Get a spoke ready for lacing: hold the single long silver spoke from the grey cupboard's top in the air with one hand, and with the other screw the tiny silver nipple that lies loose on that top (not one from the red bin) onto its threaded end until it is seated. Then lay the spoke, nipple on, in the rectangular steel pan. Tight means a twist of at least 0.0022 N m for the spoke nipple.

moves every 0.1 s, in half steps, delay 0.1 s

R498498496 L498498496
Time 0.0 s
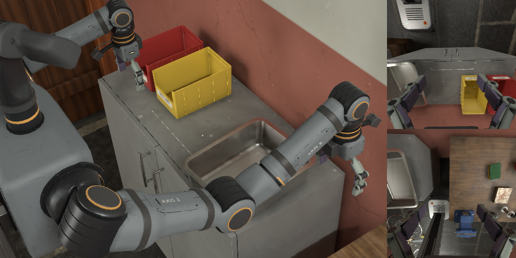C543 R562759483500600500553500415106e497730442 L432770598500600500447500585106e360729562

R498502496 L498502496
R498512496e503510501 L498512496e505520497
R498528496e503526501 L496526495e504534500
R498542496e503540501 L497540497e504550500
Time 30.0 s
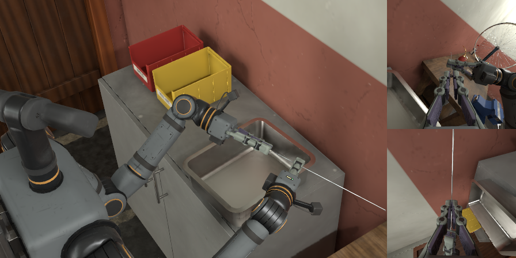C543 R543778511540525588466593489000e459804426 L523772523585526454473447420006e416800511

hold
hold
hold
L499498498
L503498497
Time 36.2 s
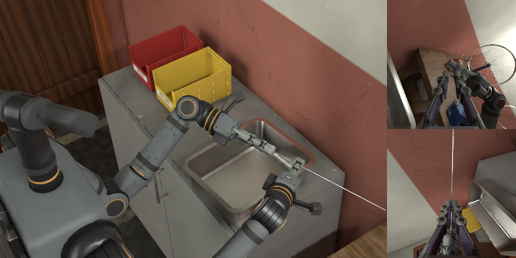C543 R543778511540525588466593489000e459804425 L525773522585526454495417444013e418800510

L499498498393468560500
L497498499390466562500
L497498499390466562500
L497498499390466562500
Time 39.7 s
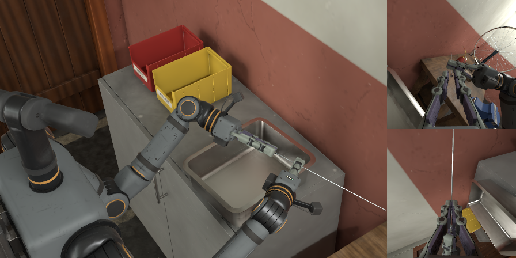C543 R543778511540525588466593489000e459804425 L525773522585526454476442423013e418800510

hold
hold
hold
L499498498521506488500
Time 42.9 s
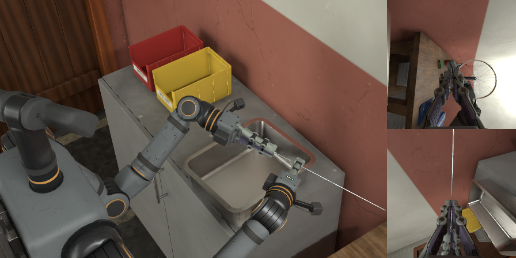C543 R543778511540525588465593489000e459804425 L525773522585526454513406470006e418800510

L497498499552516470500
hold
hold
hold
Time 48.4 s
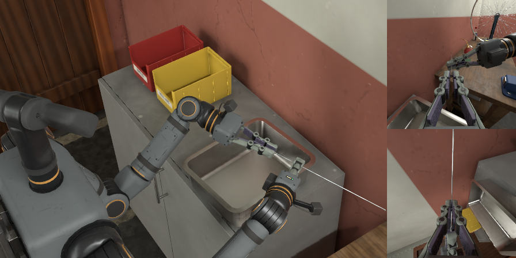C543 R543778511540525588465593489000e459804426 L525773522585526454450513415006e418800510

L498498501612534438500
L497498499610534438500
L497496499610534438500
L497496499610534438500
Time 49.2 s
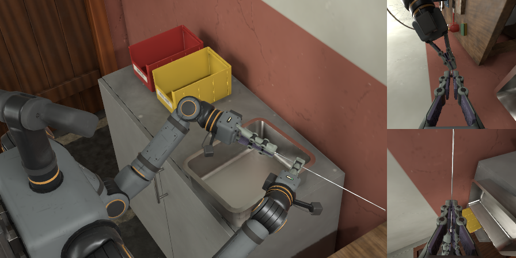C543 R543778511540525588465593489000e459804426 L525773522585526454496590544006e418800509

L497498499611534440500
L498498501612534438500
L498496501612534438500
L497496499610534438500
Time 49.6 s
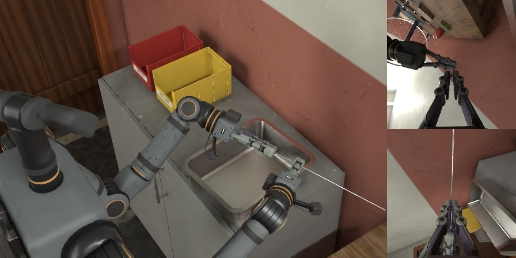C543 R543778511540525588465593489000e459804426 L525773522585526454533542584006e418800510

L497496499610532438500
L497498499610532438500
L497498499610534438500
L497498499610534438500
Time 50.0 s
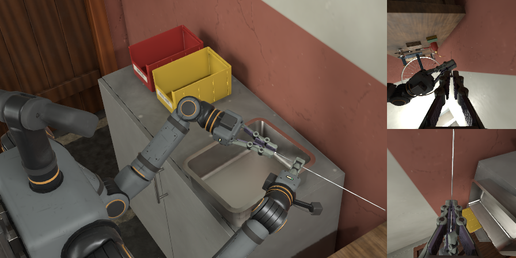C543 R543778511540525588465593489000e459804426 L525773522585526454553463576006e418800510

L497498499612534438500
L497498499612534438500
L497496499612534438500
L497496499610534438500
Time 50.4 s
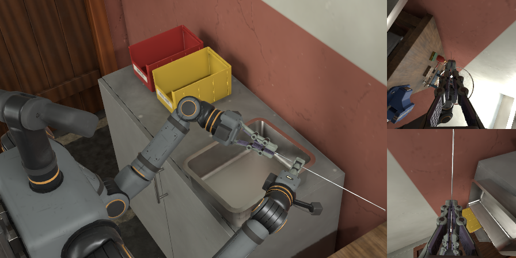C543 R543778511540525588465593489000e459804425 L525773522585526454532406506006e418800510

L497498499610534438500
L497498499589526450500
L497498499550516470500
L497498499519506489500
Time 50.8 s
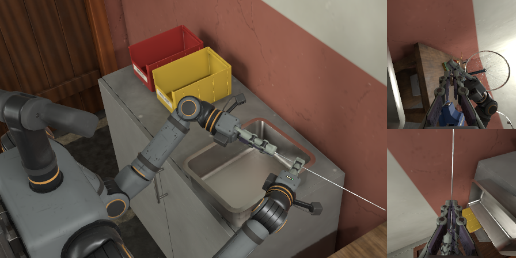C543 R543778511540525588465593489000e459804425 L525773522585526454498415448006e418799510

hold
hold
hold
L497498499498500501507
hold
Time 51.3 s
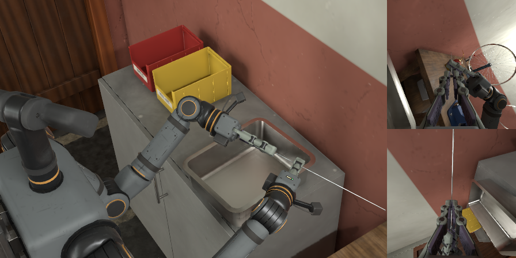C543 R543778511540525588465593489000e459804425 L525773522585526454493419441006e418799510

L497498499500500500500
hold
hold
hold
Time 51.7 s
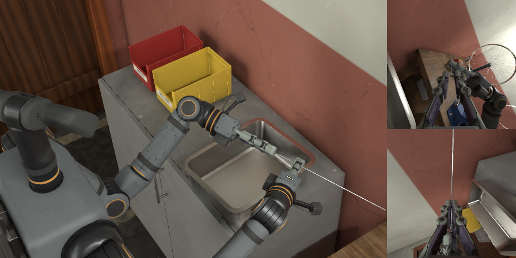C543 R543778511540525588466593489000e459804425 L525773522585526454493419441013e418800510

L497498499479492512500
L497498499440482532500
L499498498407472551500
L499498498392468558500
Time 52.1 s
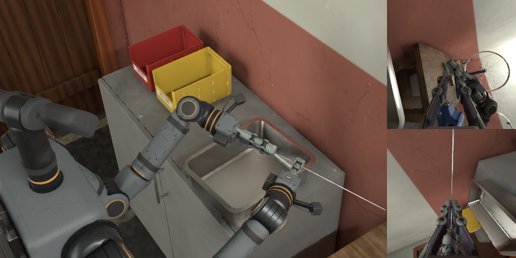C543 R543778511540525588466593489000e459804425 L525773522585526454507408461013e418800510

L497496499390466562500
L497498499390466562500
L497498499390466562500
L497498499390466562500
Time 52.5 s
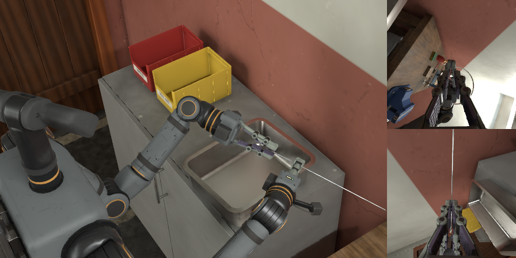C543 R543778511540525588466593489000e459804425 L525773522585526454544417534013e418800510

L497498499390466562500
L497498499390466562500
L499498498390466562500
L499498498390466562500
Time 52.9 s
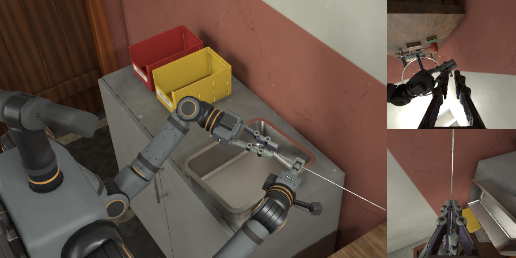C543 R543778511540525588466593489000e459804425 L525773522585526454551482584013e418800510

L499498498390466562500
L497498499389466560500
L497498499389466560500
L497498499390466562500
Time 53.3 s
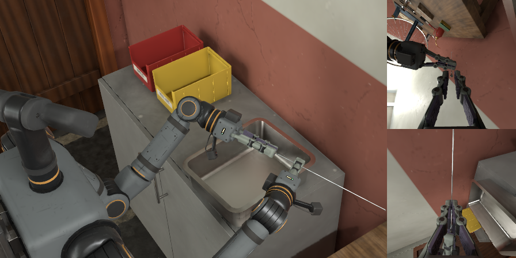C543 R543778511540525588466593489000e459804425 L525773522585526454524559577013e418800509

L497498499390466562500
L497498499390466562500
L497498499387466561500
L497498499387466561500
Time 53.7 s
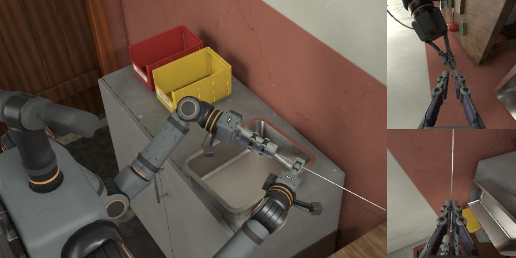C543 R543778511540525588466593489000e459804425 L525773522585526454480596518013e418800509

L497498499390466562500
L497498499390466562500
L499496498390466562500
L499498498389466560500
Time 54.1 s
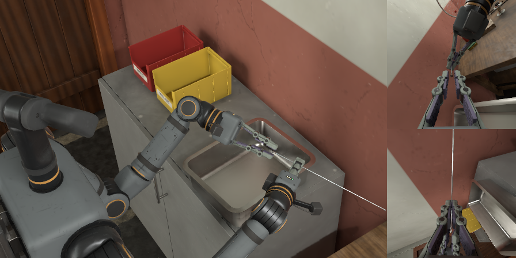C543 R543778511540525588466593489000e459804425 L525773522585526454450568446013e418800510

L497498499389466560500
L497498499390466562500
L497498499390466562500
L499498498390466562500
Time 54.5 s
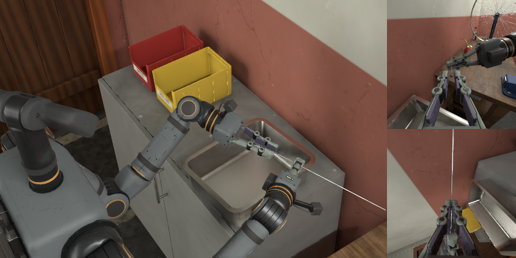C543 R543778511540525588466593489000e459804425 L525773522585526454457483411013e418799510

L497498499411472550500
L497498499449484528500
hold
hold
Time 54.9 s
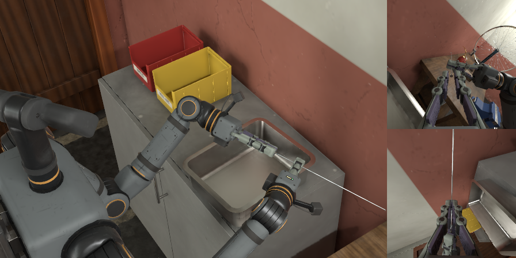C543 R543778511540525588466593489000e459804425 L525773522585526454476442423013e418800510

L497496499500500500500
hold
hold
L499498498500500500493
hold
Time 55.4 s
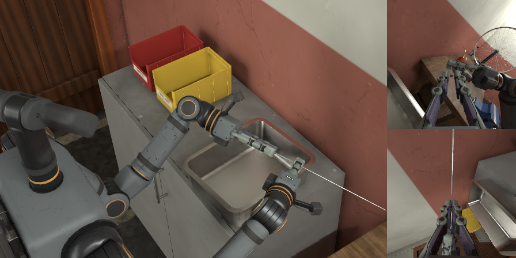C543 R543778511540525588466593489000e459804425 L525773522585526454476441423013e418800510

hold
hold
hold
hold
L497498499521506488500
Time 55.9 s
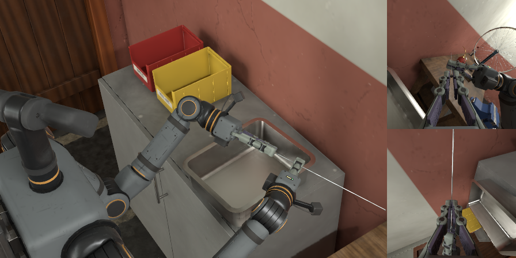C543 R543778511540525588465593489000e459804425 L525773521585526454476441423006e418799510

L497498499559518466500
L497498499593528449500
L497498499607532440500
L498498501610534438500
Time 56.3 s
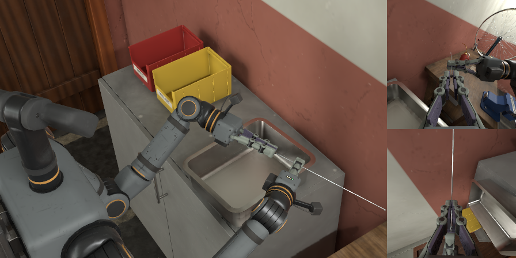C543 R543778511540525588465593489000e459804425 L525773521585526454461473412006e418800510

L498498501610534438500
L498498501612534438500
L497498499612534438500
L497498499612534438500
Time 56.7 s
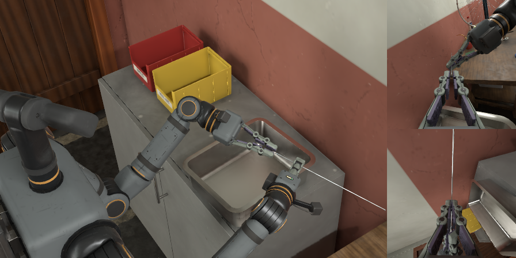C543 R543778512540525588465593489000e459804426 L525773522585526454448551432006e418800510

L497498499610534438500
L497498499611534440500
L498498501611534440500
L498498501612534438500
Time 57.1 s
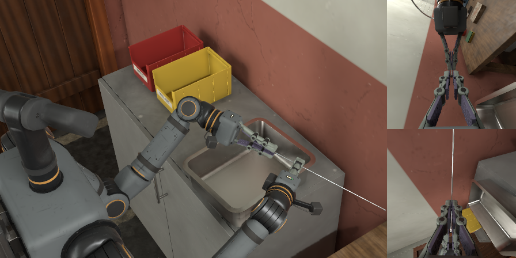C543 R543778511540525588465593489000e459804426 L525773521585526454475596508006e418799510

L497498499610534438500
L497498499610534438500
L497496499610532438500
L497496499612534438500
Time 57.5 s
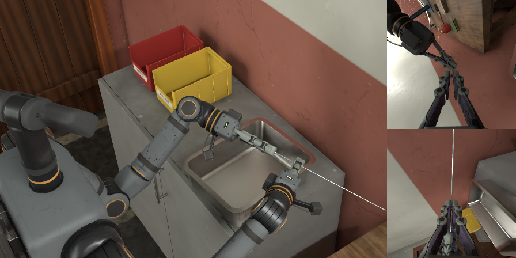C543 R543778512540525588465593489000e459804426 L525773522585526454513574566006e418800510

L497498499612534438500
L497498499610534438500
L497498499610534438500
L497496499610534438500
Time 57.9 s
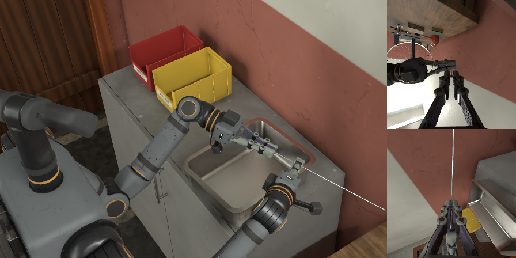C543 R543778511540525588465593489000e459804426 L525773522585526454550492587006e418800510

L497496499610534438500
L497498499610534438500
L497498499612534438500
L497498499612534438500
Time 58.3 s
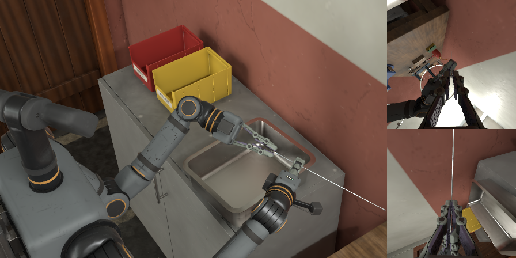C543 R543778511540525588465593489000e459804425 L525773522585526454547423543006e418799510

L497496499610534438500
L497496499610534438500
L497498499610534437500
L497498499589528448500
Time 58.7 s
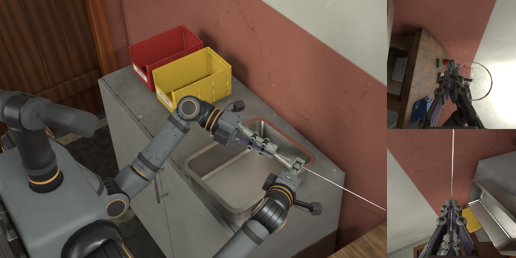C543 R543778511540525588465593489000e459804425 L525773522585527454518404478006e419799510

L497498499550516470500
hold
L497498499504500498500
hold
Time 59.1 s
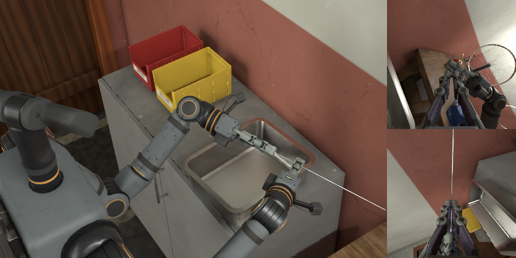C543 R543778511540525588465593489000e459804425 L525773522585526454493419442006e418800510

hold
hold
L497498499500500500507
hold
hold
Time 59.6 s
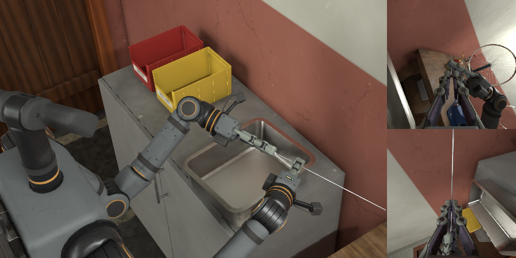C543 R543778511540525588465593489000e459804425 L525773522585526454493419441006e418800510

hold
L497498499479494512500
L499498498440482532500
L499498498409472551500
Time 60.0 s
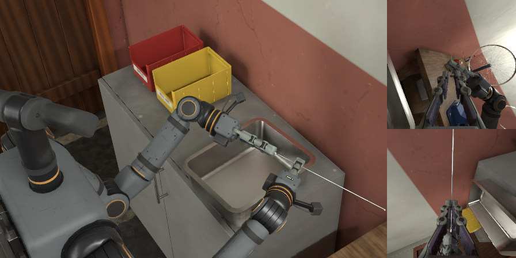C543 R543778511540525588466593489000e459804425 L525773522585526454495417444013e418800510

L499498498392468558500
L497498499390466562500
L497498499390466562500
L497498499390466562500
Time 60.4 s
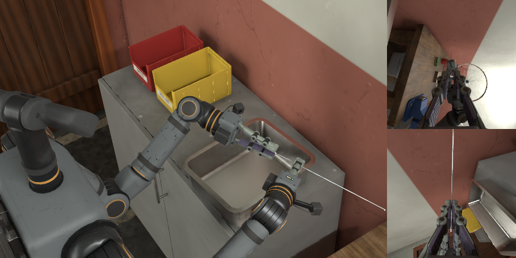C543 R543778511540525588466593489000e459804425 L526773521585526454532406506013e418800510

L497498499390466562500
L497498499390466562500
L497498499390466562500
L497496499390466562500
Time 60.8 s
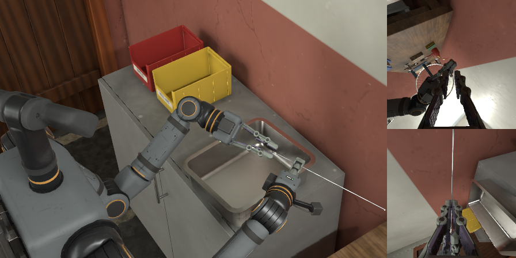C543 R543778511540525588466593489000e459804425 L525773521585526454553453571013e418800510

L497498499390466562500
L499498498389466560500
L499498498389466560500
L497498499390466562500
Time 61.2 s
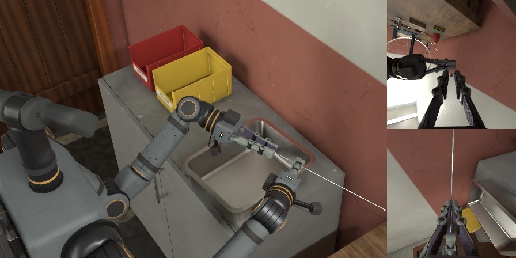C543 R543778511540525588466593489000e459804425 L525773522585526454537532587013e418800509

L497498499390466562500
L498498501390466562500
L497498499389466560500
L497498499389466560500
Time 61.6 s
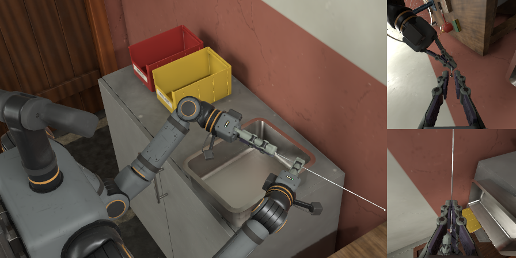C543 R543778511540525588466593489000e459804425 L525773522585526454496589545013e418800509

L497498499388466562500
L499498498388466562500
L499498498390466562500
L497498499389466560500
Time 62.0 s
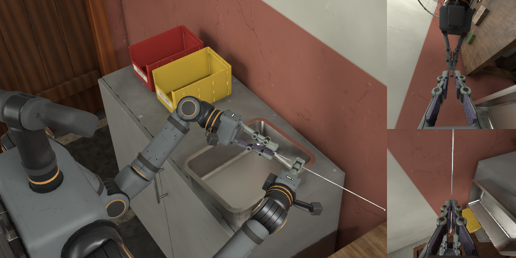C543 R543778511540525588466593489000e459804425 L525773522585526454458586471013e418799510

L497496499389466560500
L497498499390466562500
L497498499390466562500
L497498499390466562500
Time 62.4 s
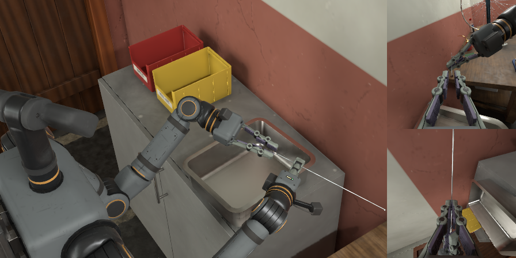C543 R543778511540525588466593489000e459804425 L525773522585526454449514415013e418799510

L497498499389466560500
L499498498410472548500
L499498498449484528500
hold
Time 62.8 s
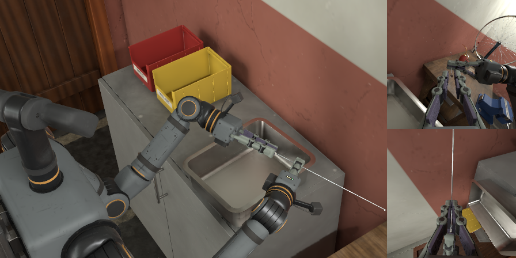C543 R543778511540525588466593489000e459804425 L525773522585526454471449419013e418800510

hold
L497498499500500500500
hold
hold
L497498499500500500493
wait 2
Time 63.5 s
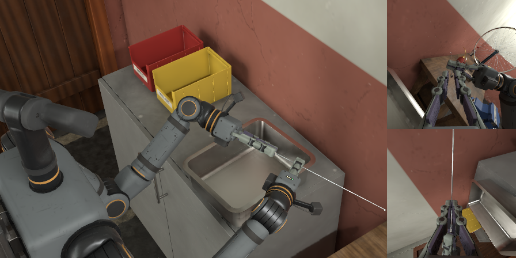C543 R543778511540525588466593489000e459804425 L526773522585526454476441423013e418800510

hold
hold
hold
L497498499523506487500
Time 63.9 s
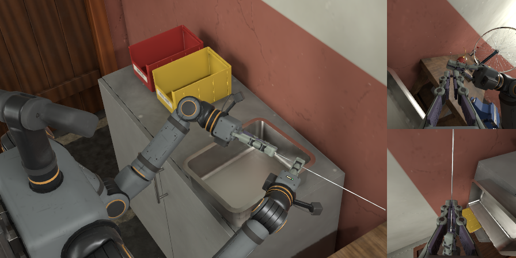C543 R543778511540525588465593489000e459804425 L525773522585526454476441423006e418800510

L497498499559518466500
L497498499593528449500
L497498499608534442500
L497498499610534438500
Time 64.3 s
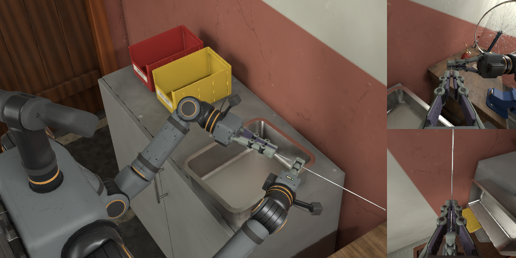C543 R543778511540525588466593489000e459804426 L525773521585526454454493411006e418800510

L497498499610534438500
L497498499610534438500
L498498501610534438500
L498498501610534438500
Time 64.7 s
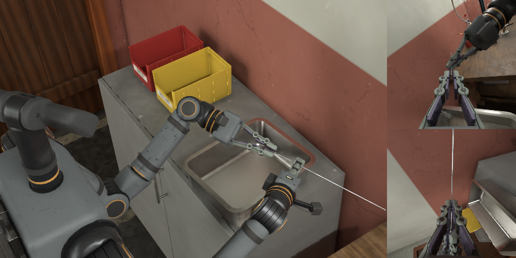C543 R543778511540525588466593489000e459804426 L525773521585526454450568446006e418800510

L498498501612534438500
L497496499612534438500
L497496499612534438500
L499496498610532438500
